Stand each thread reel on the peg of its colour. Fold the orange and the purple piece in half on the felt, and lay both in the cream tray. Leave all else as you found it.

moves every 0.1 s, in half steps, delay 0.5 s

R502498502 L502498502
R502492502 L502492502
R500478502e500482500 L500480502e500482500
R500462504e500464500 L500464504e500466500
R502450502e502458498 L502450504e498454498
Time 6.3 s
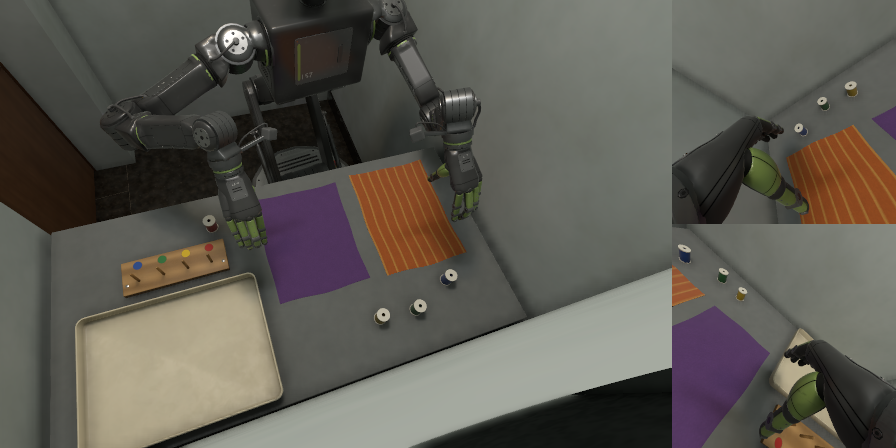C563 R466685345500600501542501409096t515488623i521606624m504606625r487607622l472604602e393668395 L581678362500600499458501591096t515512623i521394624m504394625r487393622l472396602e588685435

R502448504e504458496 L502446504e498452496
R502454502e502458498 L500454502e498456498
R500456502e500458500 L500458502e500458500
R500456502e500458500 L502458502e500460500
R502462504e500462502 L502462502e500464502
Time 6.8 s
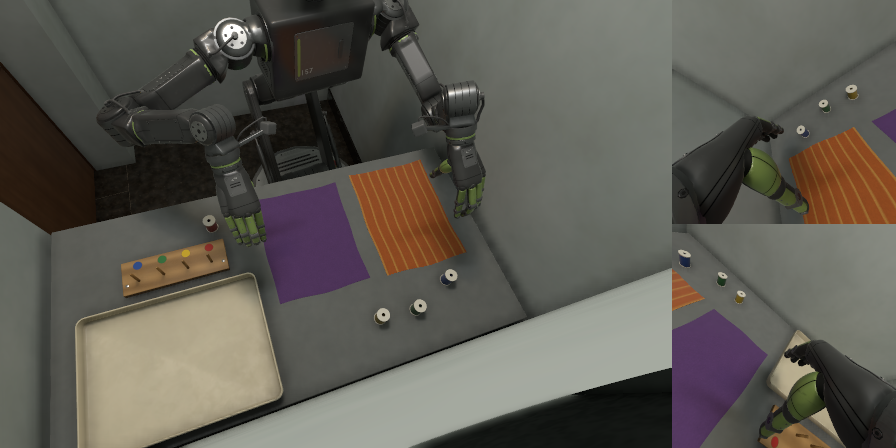C563 R466680345500600501542501409096t515488623i521606624m504606625r487607622l472604602e393665394 L581672363500600499458501591096t515512623i521394624m504394625r487393622l472396602e588681434

R502478504e498470504 L502478504e500476504
hold
hold
hold
hold
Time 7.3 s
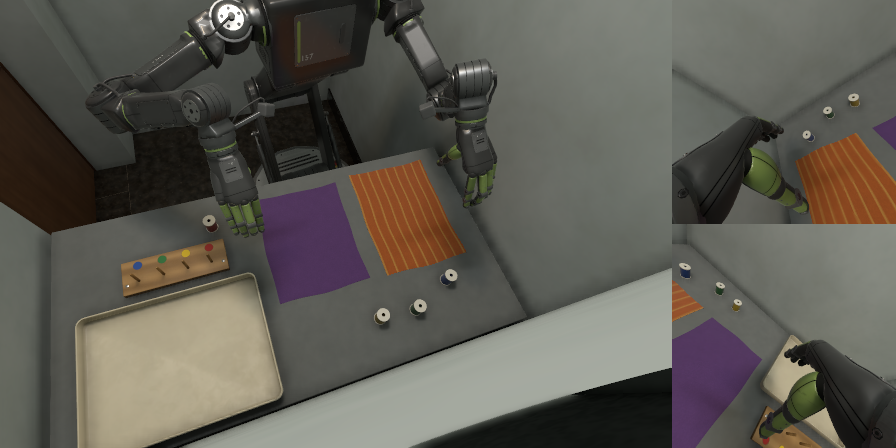C563 R466669345500600501542501409096t515488623i521606624m504606625r487607622l472604602e393653394 L581661362500600499458501591096t515512623i521394624m504394625r487393622l472396602e588668434

hold
B500497495
B501489482
B502478465
B502469450
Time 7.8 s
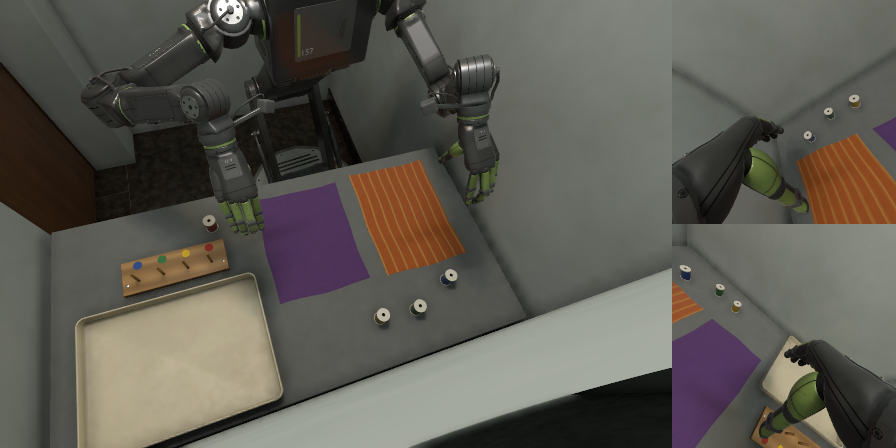C563 R466666345500600501542501409096t515488623i521606624m504606625r487607622l472604602e393649395 L581659363500600499458501591096t515512623i521394624m504394625r487393622l472396602e588666435

L486496497 B502462440
B502461437
B502464442
B501471453
B500482471
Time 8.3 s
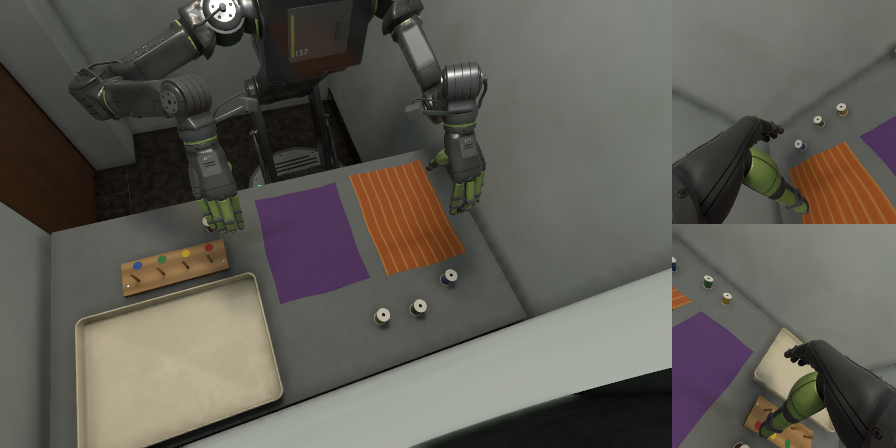C563 R453666345499600500535501406096t515488623i521606624m504606625r487607622l472604602e384649398 L568659354499600499464501593096t515512623i521394624m504394625r487393622l472396602e582666427

hold
hold
hold
hold
hold
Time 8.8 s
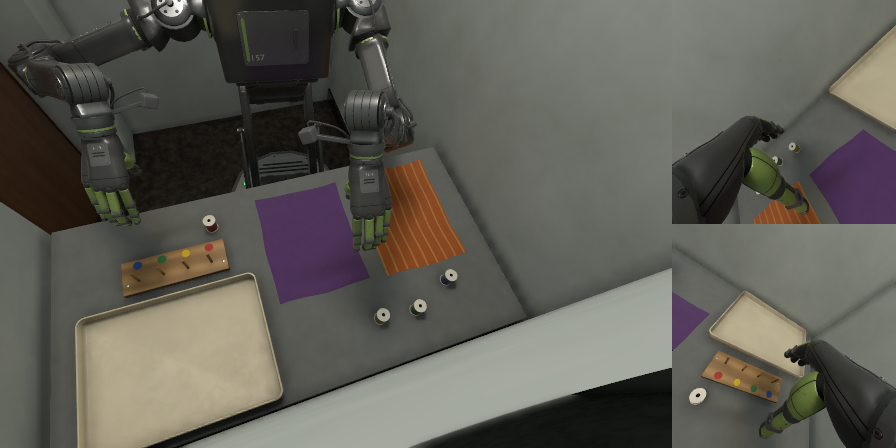C563 R405667348500600501515501401096t515488623i521606624m504606625r487607622l472604602e351649415 L520658333501600499485501599096t515512623i521394624m504394625r487393622l472396602e551665402

hold
hold
hold
hold
hold
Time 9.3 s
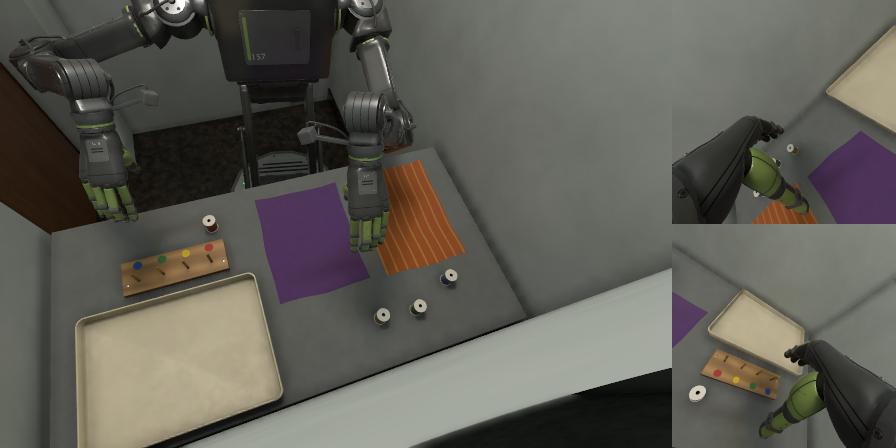C563 R406666348500600501515501401096t515488623i521606624m504606625r487607622l472604602e349649417 L521659333500600499485501599096t515512623i521394624m504394625r487393622l472396602e548666400

hold
Lr500503501
Li501500500m501500500r500525500l501510505
Li502500500m502500500r501555484l504540505
Li502500500r502558458l507562483
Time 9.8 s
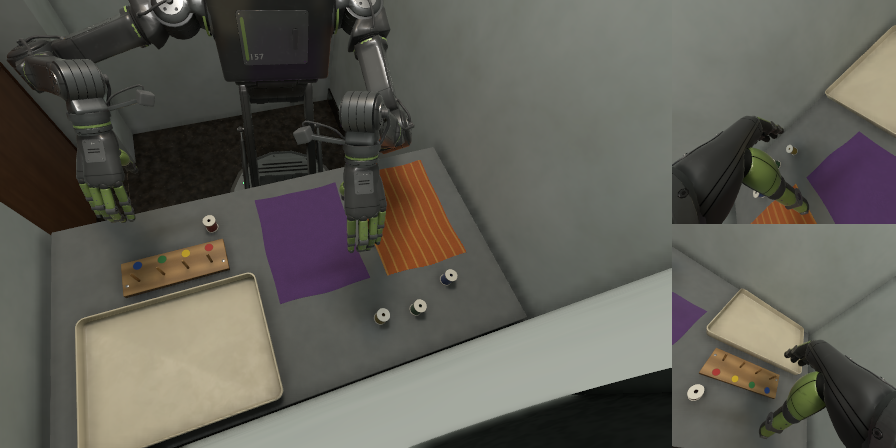C563 R405666348500600501514501401096t515488623i521606624m504606625r487607622l472604602e349649417 L520658333500600499485501599096t515512623i521394624m504394625r487393622l472396602e548665400

Lr502537447l506551456
Ll503523457
Ll500501476
Lr500500496l500499492
R504500502 L504500502t500494501i500509501m500507500l500500496
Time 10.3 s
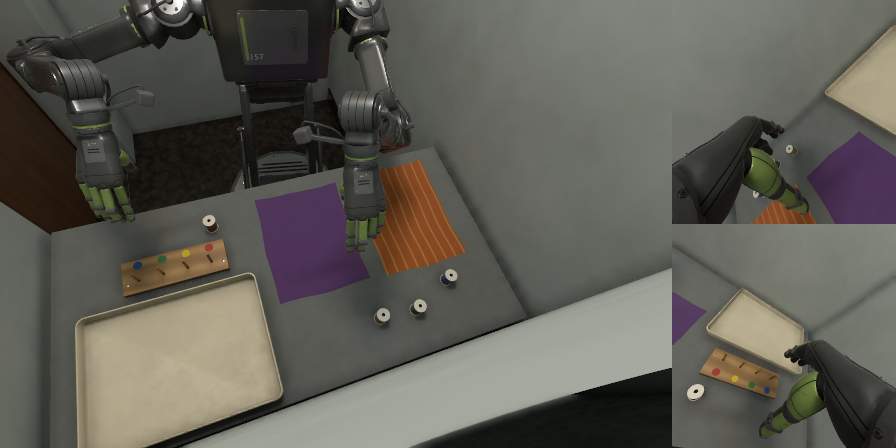C563 R405666348500600501514501401096t515488623i521606624m504606625r487607622l472604602e349649417 L520658333500600499485501599096t515512623i522395624m505394625r488437614l475424610e548665400

R512506503498496500500 L518506502t500488501i500515501m500512500e521498506
R524518505496492500500 L536516500t500486501i501514500m500512500e541500514
R539530508494486497500 L559528496500502500500t500487500i501511500m500512500e548512523
R553542510490480497500 L575540494t500487500i500512500m500512500
R561552509488476497500 L587546493500502500500t500487500i500511500m500512500
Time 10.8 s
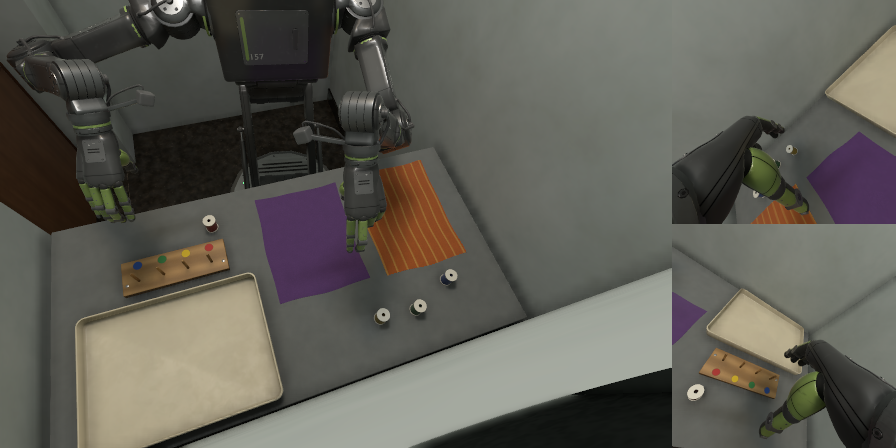C563 R405666348500600501514501401096t515488623i521606624m504606625r487607622l472604602e349649417 L520658333500600499485501599096t515512623i523395624m506394625r490460567l478461562e548665400

R563556509488476497500 L591548494500504500500t500494500i500505500m500510500
R559552508490478497500 L591548494t500496500i500503500m500505500
R553546510492480497500 L591548494500502502500t500501500i500501500m501500500
R542534507492484497500 L591548494500504500500t500496500i500504500m500501500r500500498l501500499
R528520505494490497500 L591548494t500501500i500501500m500501500r500500499
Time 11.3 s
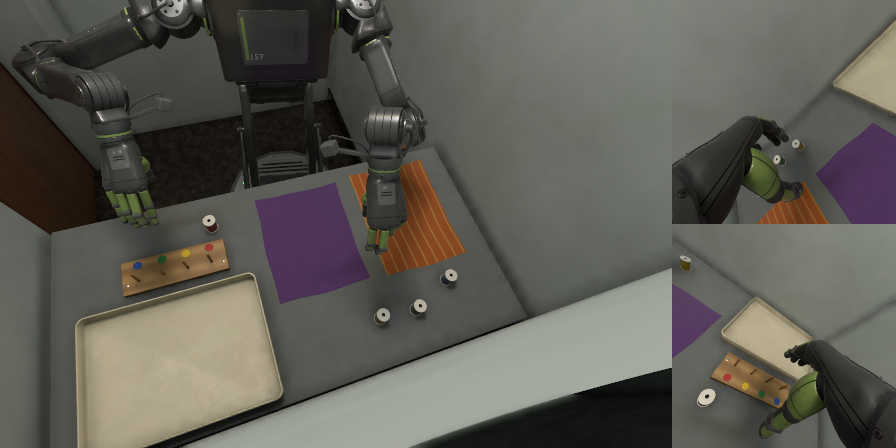C563 R415675349502600495527495404096t515488623i521606624m504606625r487607622l472604602e349652418 L534666332500600500486501599061t515491624i524418625m506414625r490460567l478461560e557668405

R514508503 L591548494500502500500t500496500i500502500m500503500
L589548492498502500500t500499500i500499500m500501500r500500501
L589548492498504500500
L589548494
L589548494500502500500i500499500
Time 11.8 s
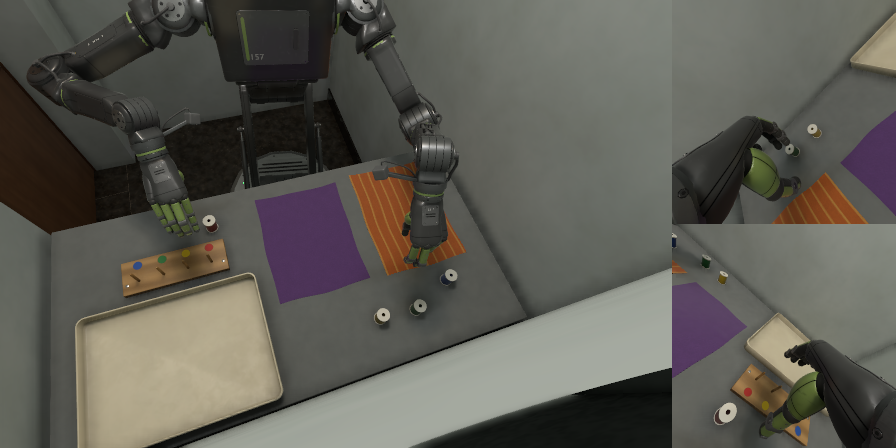C563 R429687350506599488543487411096t515488623i521606624m504606625r487607622l472604602e352660417 L558680329500600500490500599048t515485624i524423625m506421625r490460566l479461560e569673415

L585552495500502500500
L569562495
L549566497498502500500
L526554499
L508536501
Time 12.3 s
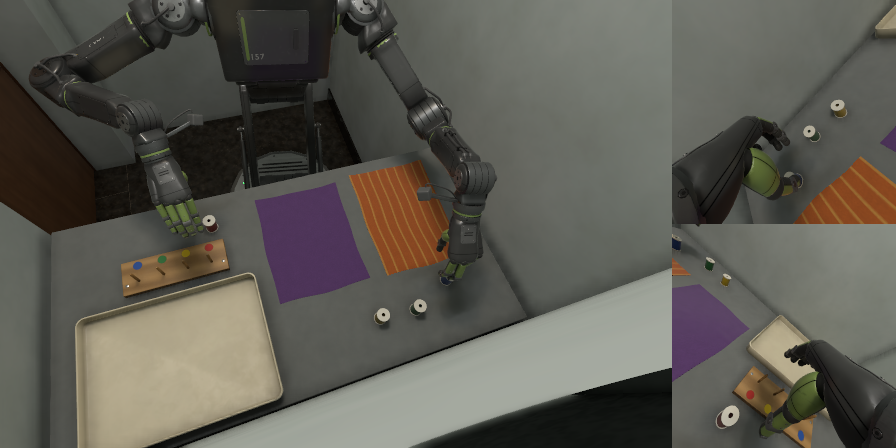C563 R430688350506599487544486411096t515488623i521606624m504606625r487607622l472604602e352661417 L583693327500600500492500600046t515484624i524423625m506422625r490460566l479461559e575674421

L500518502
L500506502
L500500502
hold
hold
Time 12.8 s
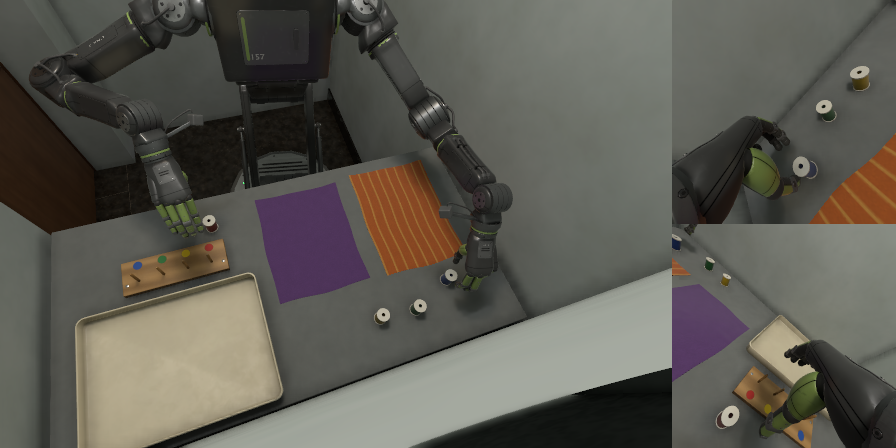C563 R430688350506599487544486411096t515488623i521606624m504606625r487607622l472604602e352661417 L597709325499600500494500600047t515484624i524422625m506422625r490460566l479461559e576673421

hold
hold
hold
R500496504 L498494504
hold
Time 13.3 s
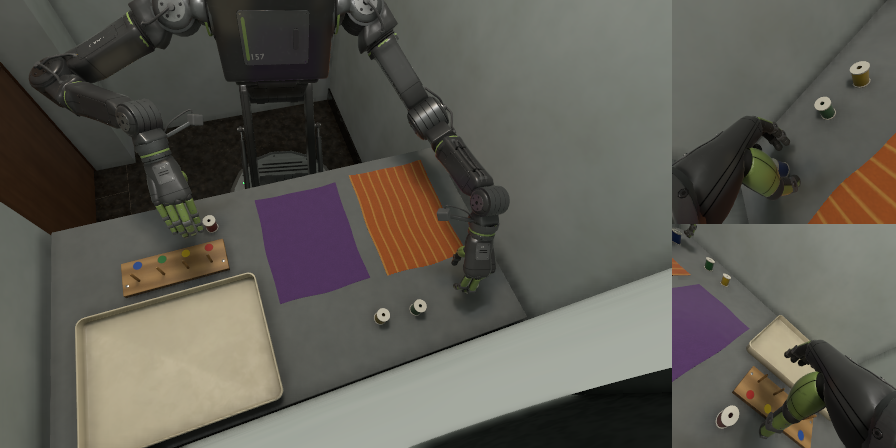C563 R430688350506599487544486411096t515488623i521606624m504606625r487607622l472604602e352661417 L597711325500600500494500600047t515484624i524422625m506422625r490460566l479461559e575674421

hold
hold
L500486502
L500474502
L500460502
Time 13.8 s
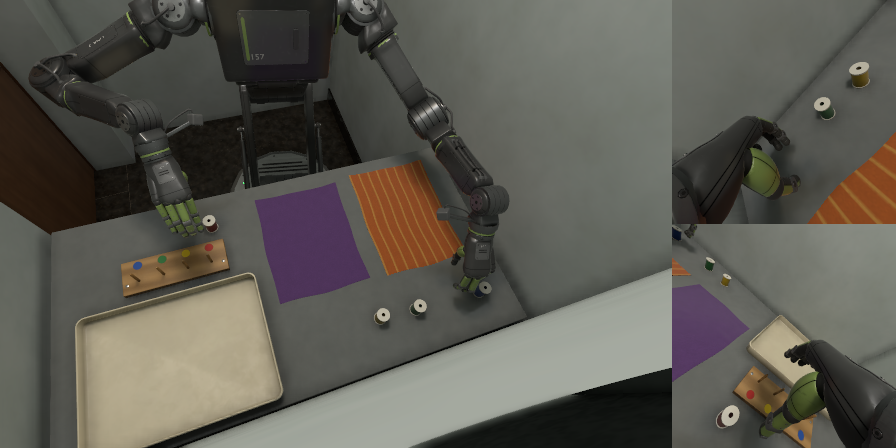C563 R430688351506599487544486411096t515488623i521606624m504606625r487607622l472604602e352661417 L597711326500600500494500600047t515484624i524422625m506422625r490460566l479461559e576674421

L500456502
L500460502
L500468502
L500482502
hold
hold
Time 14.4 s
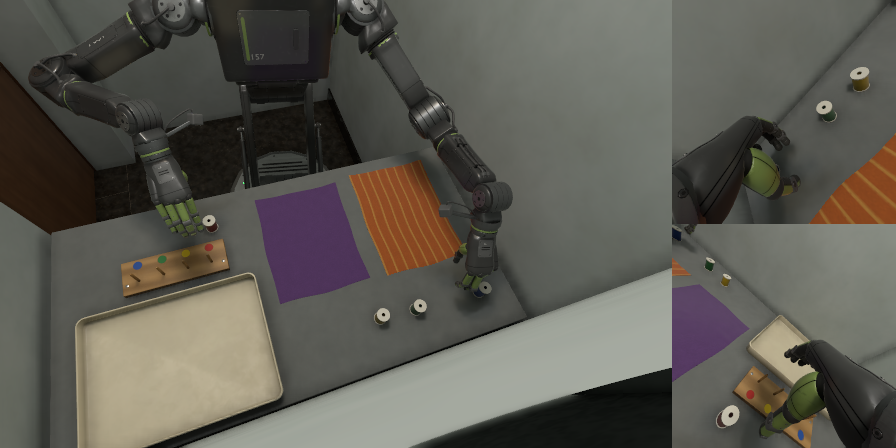C563 R430688351506599487544486411096t515488623i521606624m504606625r487607622l472604602e352660417 L597706326500600500494500600047t515484624i524422625m506422625r490460566l479461559e576673421

B501500500
B508497500
B521492499
B533488499
B539486499
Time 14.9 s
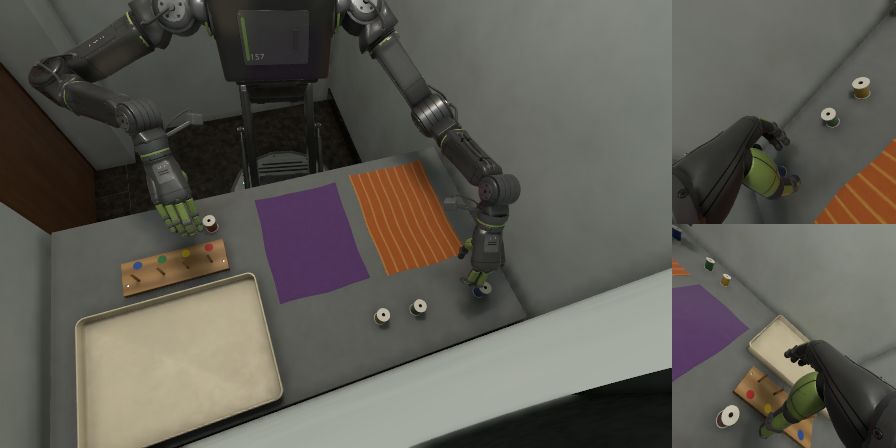C563 R430688351506599487544486411096t515488623i521606624m504606625r487607622l472604602e352660417 L597700326500600500494500600047t515484624i524422625m506422625r490460566l479461559e577670420

B537487499
B527491499
B512496500
hold
R502490516
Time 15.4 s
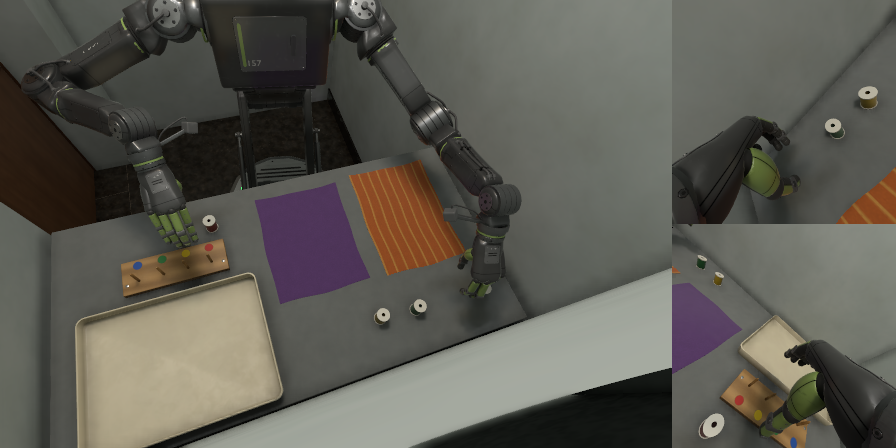C563 R427687341506599487544486411096t515488623i521606624m504606625r487607622l472604602e350661409 L595699316500600499494501600047t515484624i524422625m506422625r490460566l479461559e575670412

hold
hold
hold
hold
hold
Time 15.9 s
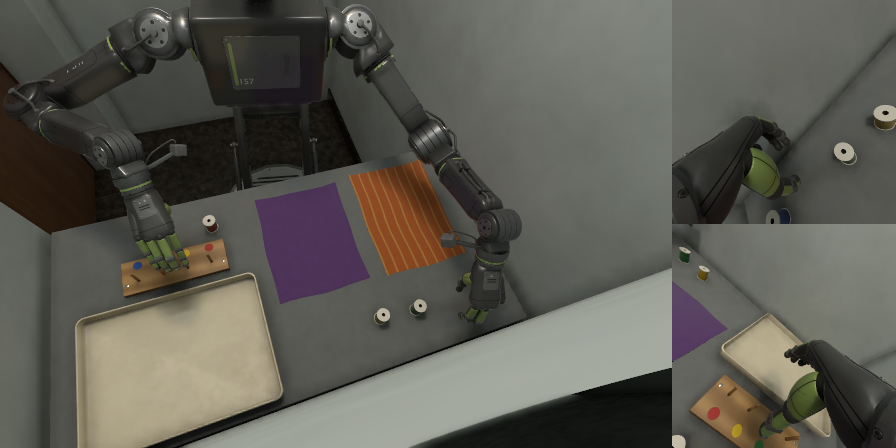C563 R425687331506599487544486411096t515488623i521606624m504606625r487607622l472604602e347660397 L593699305500600499494501600047t515484624i524422625m506422625r490460566l479461559e574671400

hold
hold
L510498505500494500500
L519500510500488500500
L534500518500478500500
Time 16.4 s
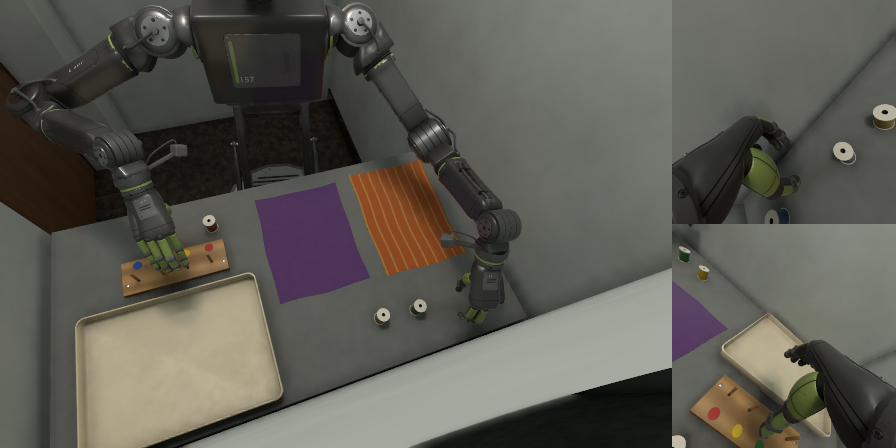C563 R425688330506599488544486411096t515488623i521606624m504606625r487607622l472604602e348661397 L592700304500600500494500600047t515484624i524422625m506422625r490460566l479461559e573670399

L548498525500470500500
L555498528500466500500
L559500529500464498500
L557502528500464498500
L557506528500466500500
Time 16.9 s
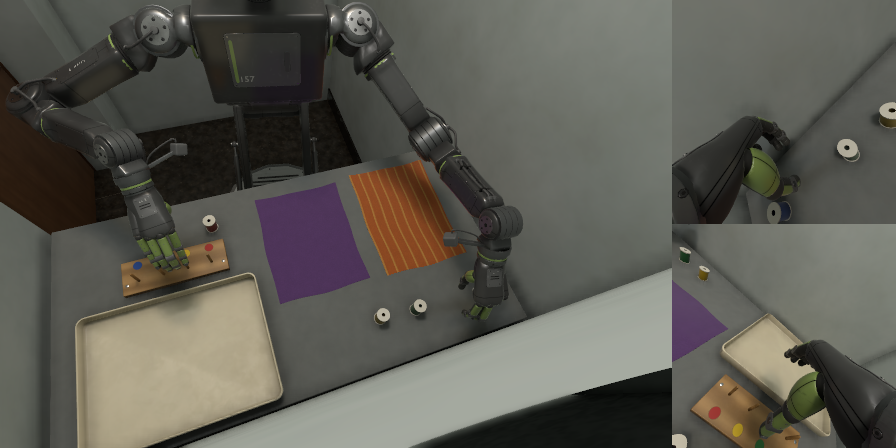C563 R425688330506599488544486411096t515488623i521606624m504606625r487607622l472604602e348660397 L596700306500600500488500599047t515484624i524422625m506422625r490460566l479461559e574671400

L552522526500472500500
L544538523500478498500
L528540517500486498500
L511532509
L502520504
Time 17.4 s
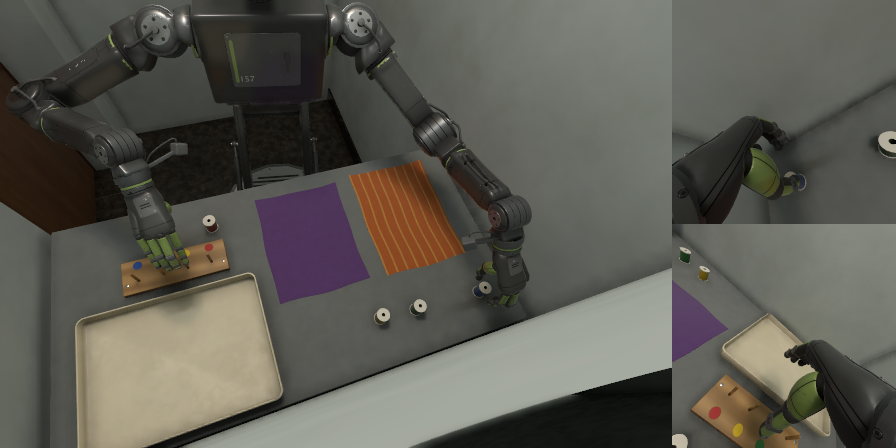C563 R425688331506599487544486411096t515488623i521606624m504606625r487607622l472604602e348660397 L610701313500600500459500591047t515484624i524422625m506422625r490460566l479461559e577672405

L498508502
hold
L500498502
L500498502
hold
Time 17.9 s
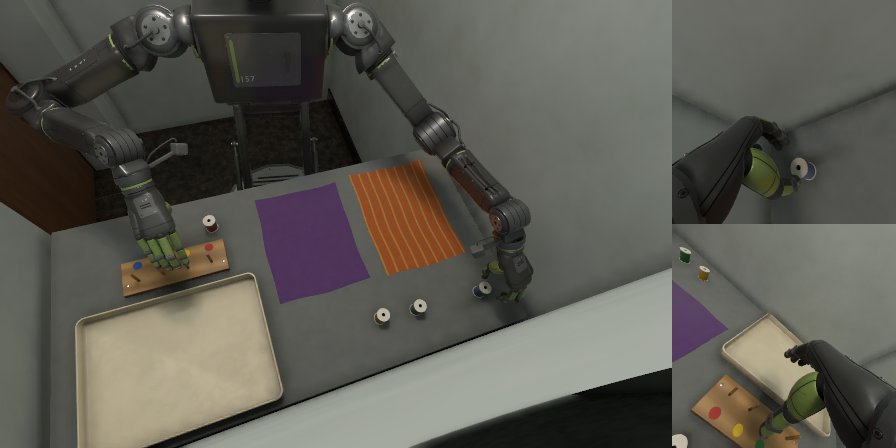C563 R425688331506599487544486411096t515488623i521606624m504606625r487607622l472604602e348660397 L619710318500600500444500583047t515484624i524422625m506422625r490460566l479461559e578674408

L500500502
L500510504
L502524504
L502538504
L502548504
L500544504
L500532502
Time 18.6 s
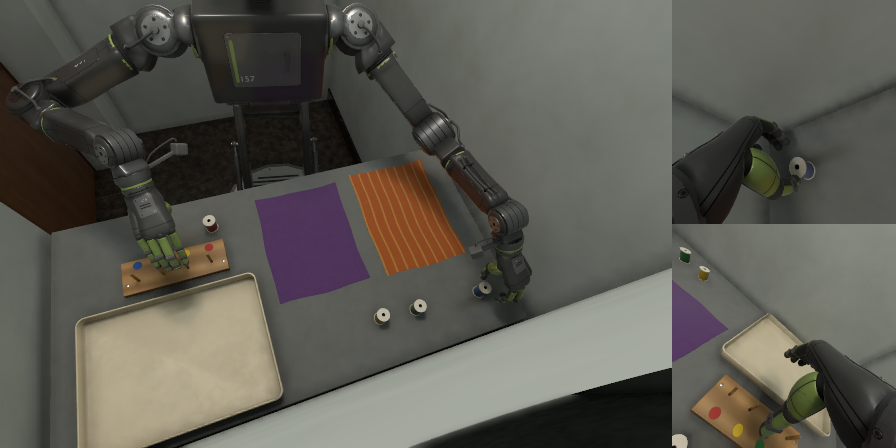C563 R425688331506599487544486411096t515488623i521606624m504606625r487607622l472604602e348660397 L619711318500600500444500583047t515484624i524422625m506422625r490460566l479461559e578674408

L500514502
hold
hold
hold
L498500502t500495500i500505500m500505500
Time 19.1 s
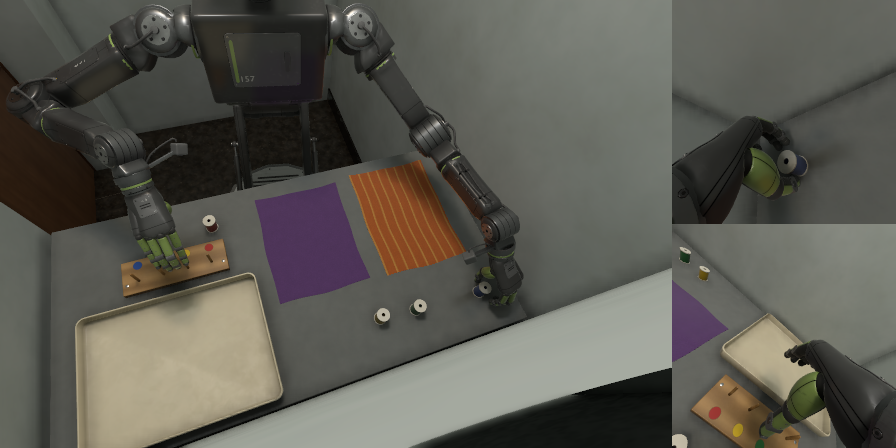C563 R425688331506599487544486411096t515488623i521606624m504606625r487607622l472604602e348660397 L620722318500600500444500583047t515484624i524422625m506422625r490460566l479461559e576677408

hold
L500500502t500495500i500505500m500505500
L500500502t500496500i500505500m500505500
L498500502t500496500i500505500m500505500
L498500502t500496500i500505500m500505500
L500500502t500495500i500505500m500505500
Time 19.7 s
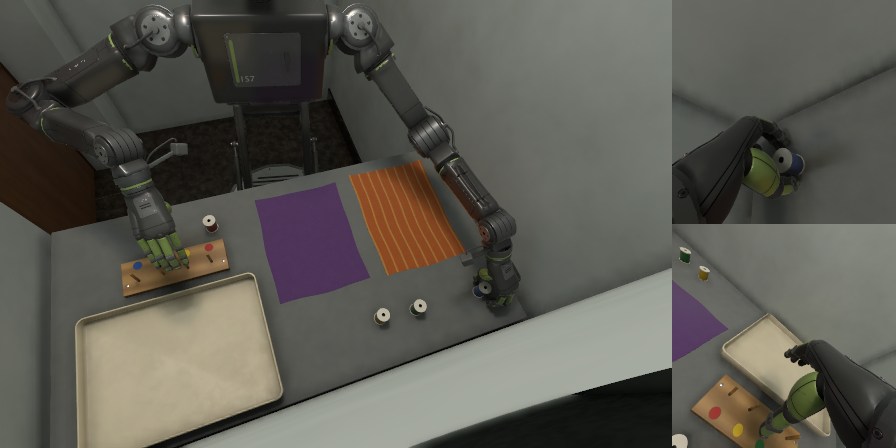C563 R425688331506599487544486411096t515488623i521606624m504606625r487607622l472604602e348660397 L620724318500600500444500583045t515483624i524423625m506423625r490460566l479461559e576677408

L500500502t499500500i500501500m500505500
Lm500505500
Lm500505500
Lt501494499i499503499m500501499
Lt501490498i499504499m500500499r500500497l500499498
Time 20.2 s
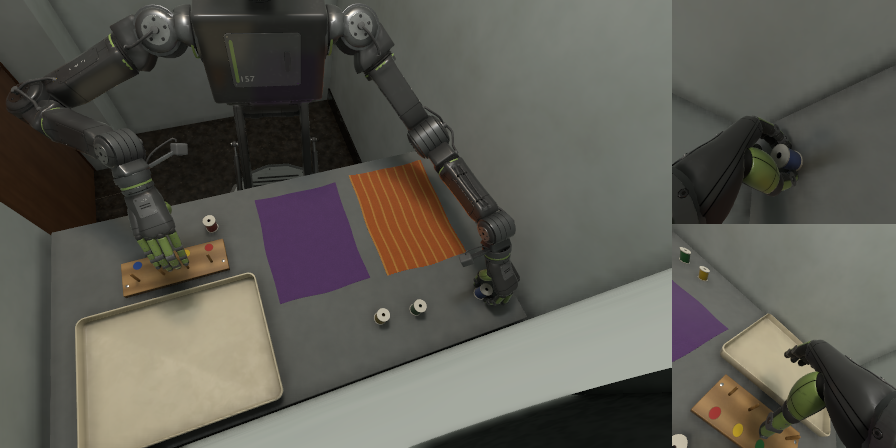C563 R425688331506599487544486411096t515488623i521606624m504606625r487607622l472604602e348660397 L620725318500600500444500583029t515476625i524432626m506433625r490460566l479461559e575678408

L498496502t501492498m500499499l500500497
L498482502t501493498m500501499r500500497
L500462502t501493499i500505499m500503499r500500497l501499498
L502436502t500492499i500506499r500500497l501499498
L500416500r500500497l501499498
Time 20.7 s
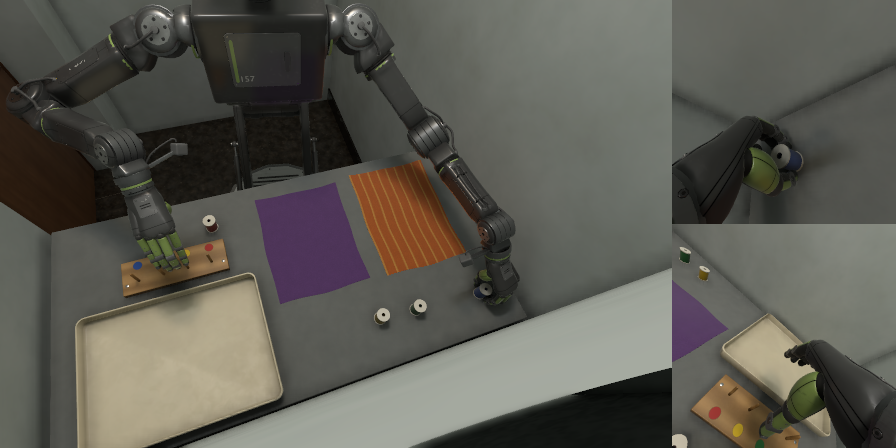C563 R425688331506599487544486411096t515488623i521606624m504606625r487607622l472604602e348660397 L620725318500600500444500583026t515476625i524433625m506437625r490460566l479461559e575678408

L498408500r500499497l500500498
L498410502
L500428502t502492498r500499498l500499498
L500452502
L500476502
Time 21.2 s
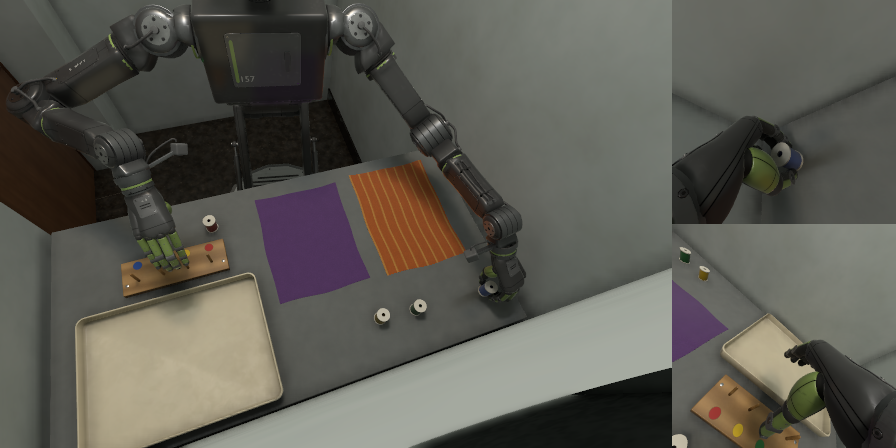C563 R425688331506599487544486411096t515488623i521606624m504606625r487607622l472604602e348660397 L620715318500600500444500583024t515474624i524433626m506437625r490460561l479460555e577676409

Lr500499499l500499499
hold
hold
Lr500499499 B500499499
B497495491
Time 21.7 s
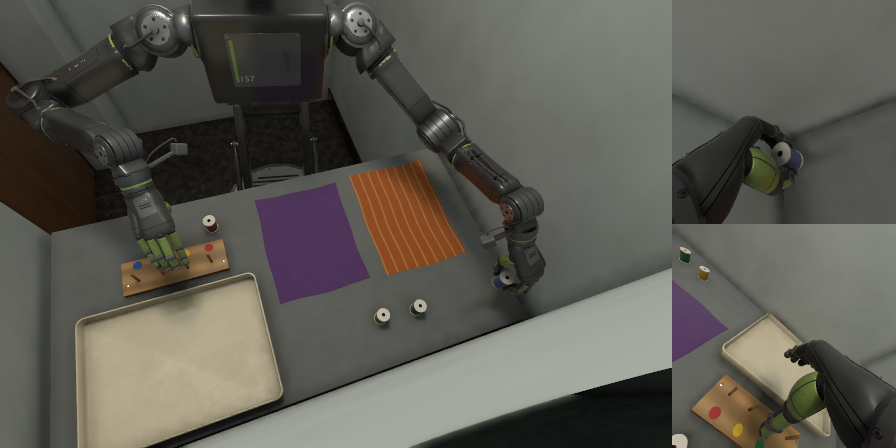C563 R425688331506599487544486411096t515488623i521606624m504606625r487607622l472604602e348660397 L620697318500600500444500583024t515474624i524433626m506437625r490459558l478459552e580670407

L498496502 B491487475
B483478458
B478470445
B474466437
B474465434
B475466437
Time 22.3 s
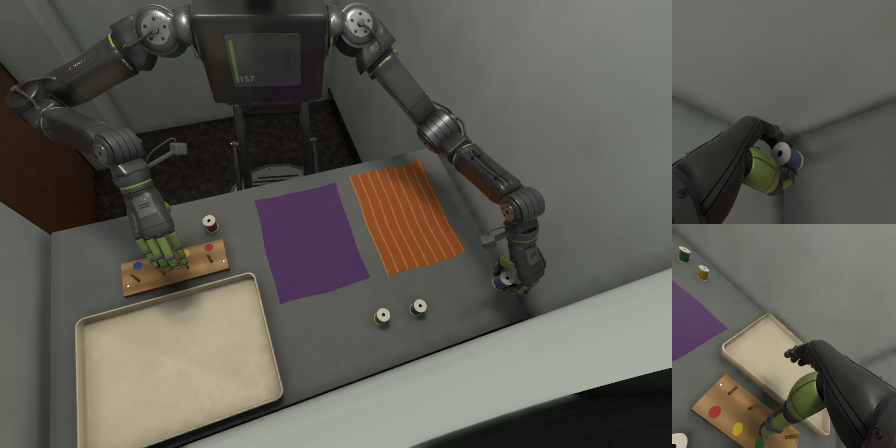C563 R424688331506599488543486411096t515488623i521606624m504606625r487607622l472604602e346660399 L618698317500600500445500584024t515474624i524433626m506437625r490458557l478458552e579670406

B479471446
B483478458
B490487474
B496496490
hold
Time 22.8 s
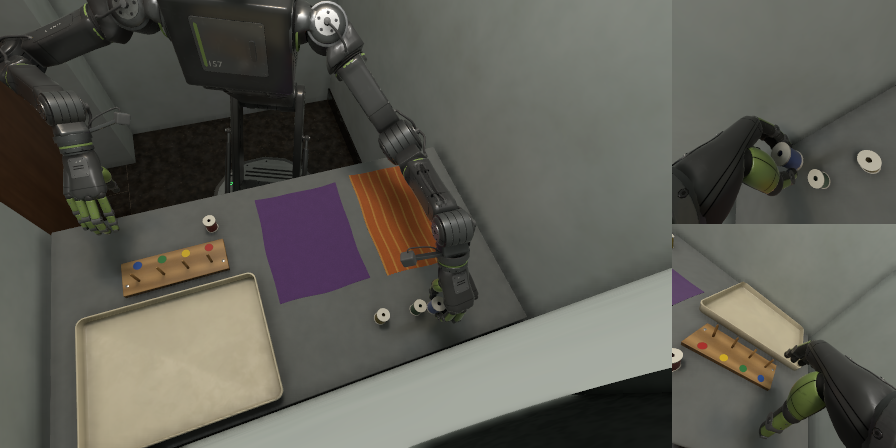C563 R382688353503599486524486404096t515488623i521606624m504606625r487607622l472604602e321660435 L569696299501600500464501593024t515474624i524433626m506437625r490458557l478458551e550670395

Li498507498m500501500
hold
hold
L497492506500500500500
hold
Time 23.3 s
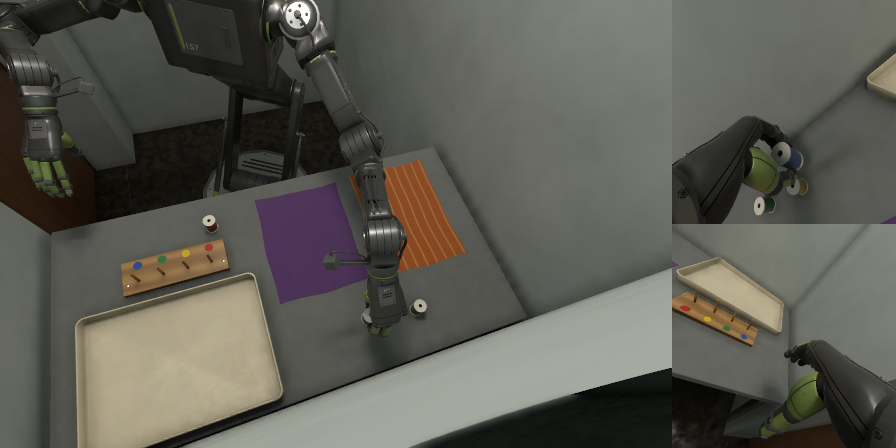C563 R358688372502599486511486402096t515488623i521606624m504606625r487607622l472604602e309661460 L537696293501600499476501597024t515474624i524433626m506437625r490458557l478458551e530669390

L500498502
hold
hold
L481496506500502500500
L461496510500506500500
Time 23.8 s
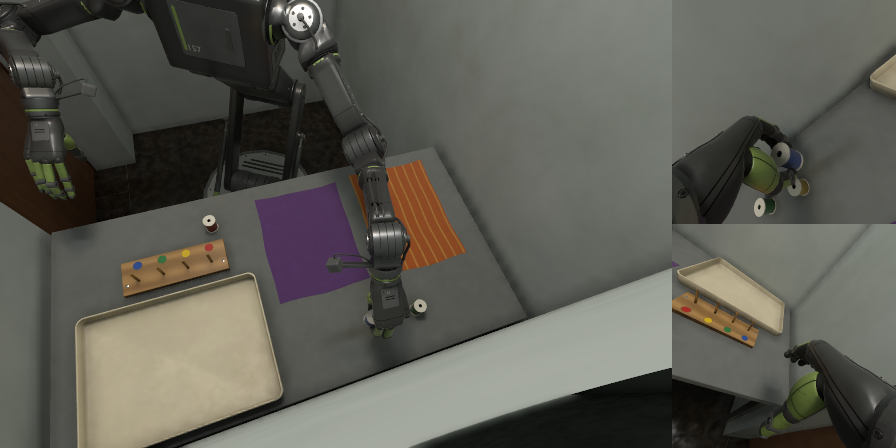C563 R359688371501599486511486402096t515488623i521606624m504606625r487607622l472604602e309660460 L538697293500600500476500597024t515474624i523433625m506437625r490458557l478458551e531669390

L432498515500510500500
L412500517500512500500
L399500519500514500500
L393498521500516500500t500493498
L393498523500516500500t500492498
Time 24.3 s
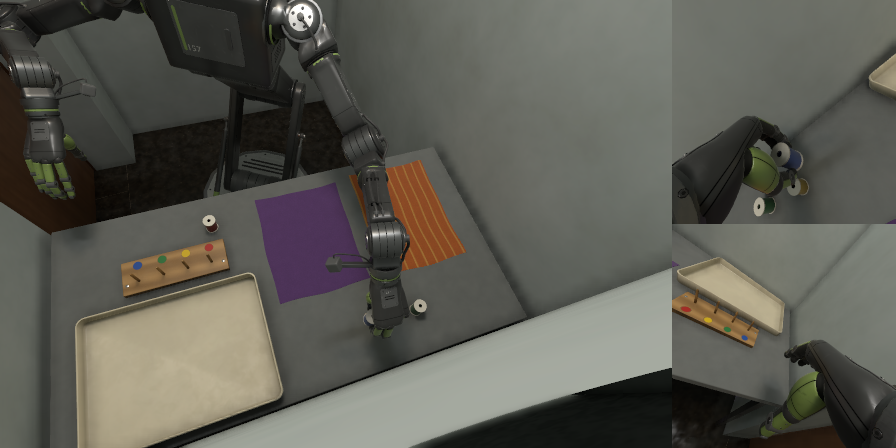C563 R359688371501599486511486402096t515488623i521606624m504606625r487607622l472604602e309660460 L538697293500600500476500597024t515474624i523433625m506437625r490458557l478458551e531670390

L393500521500514502500
L395500521500514502500
L393500521502516500500
L393498521500516500500
L395498521500516500500
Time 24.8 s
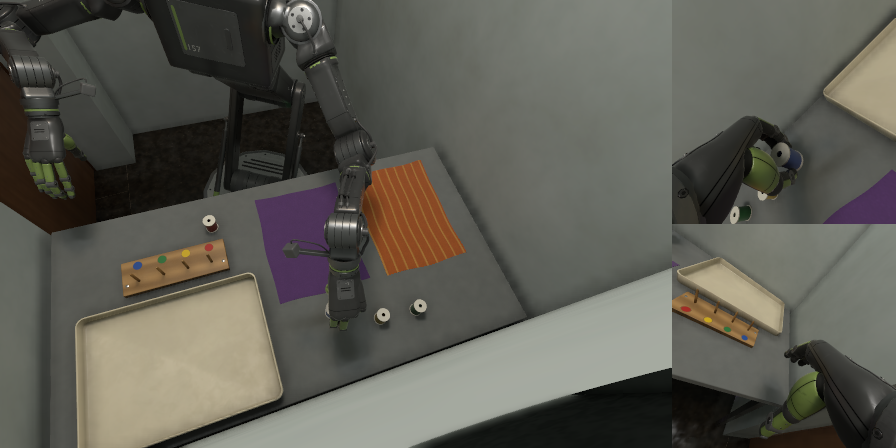C563 R359688371501599486511486402096t515488623i521606624m504606625r487607622l472604602e309660460 L513697297501600500489500599024t515474624i523433625m506437625r490458557l478458551e526677391

L395500521500516502500
L395498521500514502500
L395500521500514500500
L395500521500516500500
L395500521500516500500
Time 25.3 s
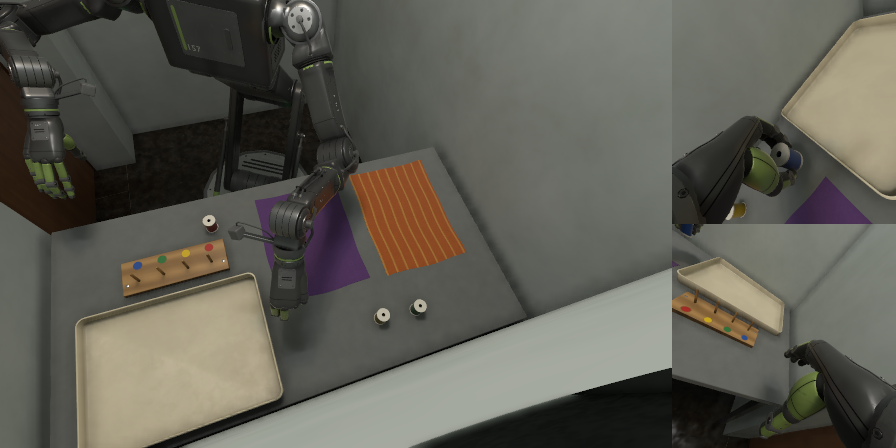C563 R359688371501599486511486402096t515488623i521606624m504606625r487607622l472604602e309660460 L484698302500600500503500600024t514474624i523433625m506437625r490458557l478458551e515681389

L395500521500514502500e447490488
L395498521500514502500t502493499e458478483
L397498519500514500500e453476485
L397498521500516500500
L397500521500516502500
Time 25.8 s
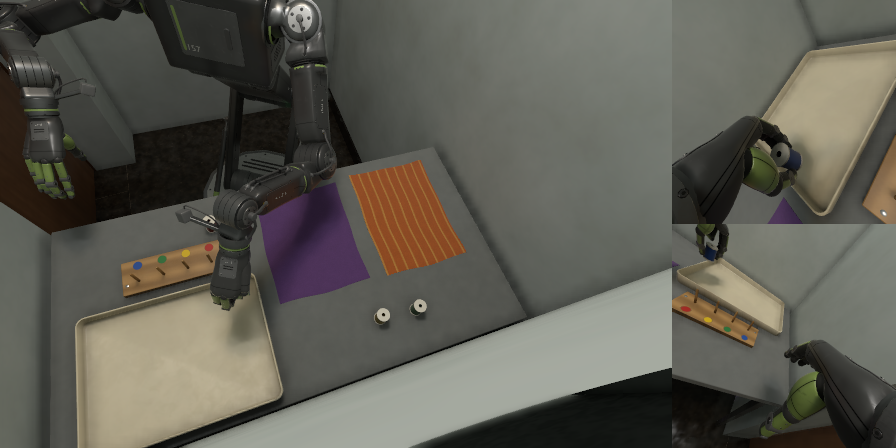C563 R359688371501599486511486402096t515488623i521606624m504606625r487607622l472604602e309660460 L454698307500600500517500599024t514474624i523433625m506437625r490458557l478458551e501683387

L397500521500516502500
L395500521500516502500
L401504519500514500500t500492498e442462494
L412510517498512500500e457452487
L447518510t500490498m500502499e477466491
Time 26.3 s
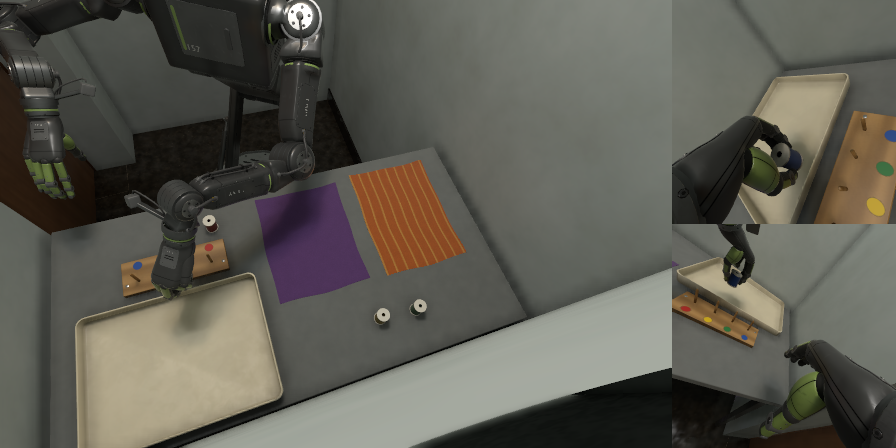C563 R359688371501599486511486402096t515488623i521606624m504606625r487607622l472604602e309660460 L425699312501600500531500595025t515475624i523433625m506437625r490458557l478458551e486678383

L479526506500502502500t501490498i499508498e492486495
L496520504t502489498l500500499e502494496
L502508502e502494496
hold
hold
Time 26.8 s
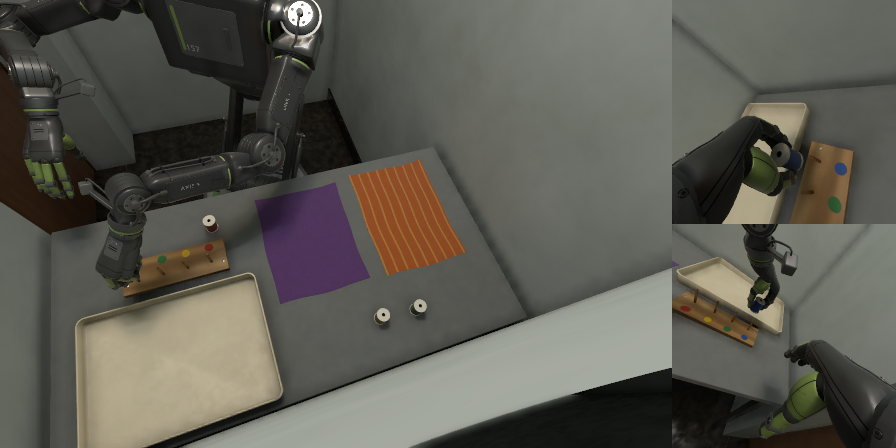C563 R359688371502599486511486402096t515488623i521606624m504606625r487607622l472604602e309661460 L397701317501600500544500590024t515474624i523433625m506437625r490458557l478458551e469670382

hold
hold
hold
L506498501
hold
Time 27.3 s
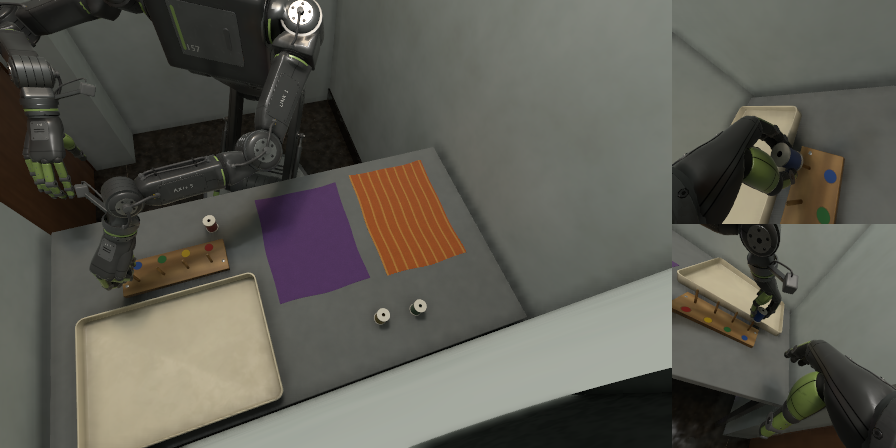C563 R359688371502599486511486402096t515488623i521606624m504606625r487607622l472604602e310660460 L394705318500600500545500590024t515474624i523433625m506437625r490457556l478458551e469668381

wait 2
L504500500
L506504501
L506506501
L506508501e506496497
L506510501e507494495
L506508501e504496496
